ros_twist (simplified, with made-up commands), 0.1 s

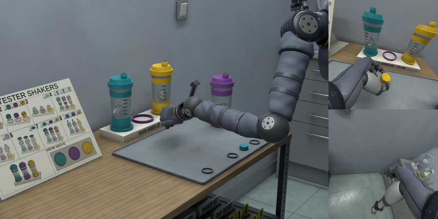R 588 -31 449, 0 0 -100, 100 0 0, 96, tips 15 -12 123, 21 106 124, 4 106 125, -13 107 122, -28 104 102. L 377 562 76, 67 -33 -67, -47 -88 -5, 15, tips 15 -25 124, 15 -67 125, 6 -45 63, -10 -42 56, -22 -42 51. Base. Camera -1439 1007 738, 93 -21 -31, -22 -98 0

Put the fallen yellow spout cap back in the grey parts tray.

right_twist: {linear: {x: 0.000, y: 0.000, z: 0.000}, angular: {x: 0.00, y: 0.00, z: 0.00}}
right_gripper: {position: 0.096}
right_thumb: {thumb_x: 0.000, thumb_y: 0.000, thumb_z: 0.000}
right_index: {index_x: 0.000, index_y: 0.000, index_z: 0.000}
right_middle: {middle_x: 0.000, middle_y: 0.000, middle_z: 0.000}
right_ring: {ring_x: 0.000, ring_y: 0.000, ring_z: 0.000}
right_little: {little_x: 0.000, little_y: 0.000, little_z: 0.000}
left_twist: {linear: {x: -0.042, y: -0.006, z: -0.103}, angular: {x: 0.02, y: -0.08, z: -0.06}}
left_gripper: {position: 0.001}
left_thumb: {thumb_x: 0.000, thumb_y: 0.000, thumb_z: 0.000}
left_index: {index_x: 0.000, index_y: 0.000, index_z: 0.000}
left_middle: {middle_x: 0.000, middle_y: 0.000, middle_z: 0.000}
left_ring: {ring_x: 0.000, ring_y: 0.000, ring_z: 0.000}
left_little: {little_x: 0.000, little_y: 0.000, little_z: 0.000}
cmd_vel: {linear: {x: 0.000, y: 0.000}, angular: {z: 0.00}}
